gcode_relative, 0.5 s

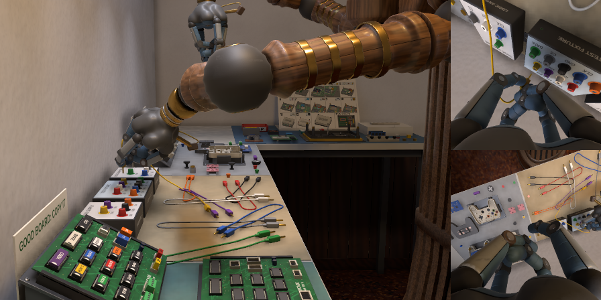R 522 -500 366, -7 14 -99, 90 43 0, 0, tips 0 19 150, 20 0 179, 0 -23 109, -19 0 179. L 757 -155 113, 65 -38 -66, -57 33 -75, 0, tips 0 -19 151, 13 0 176, 0 23 111, -13 0 176. Base. Camera 581 1174 383, -6 -98 -18, -100 6 0

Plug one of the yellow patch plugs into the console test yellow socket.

T1 M100 (thumb) 0.0 0.4 -1.3
T2 G91 G1 X-1.3 Y0.0 Z-16.2 A0.0 B-0.7 C1.3 S0.0
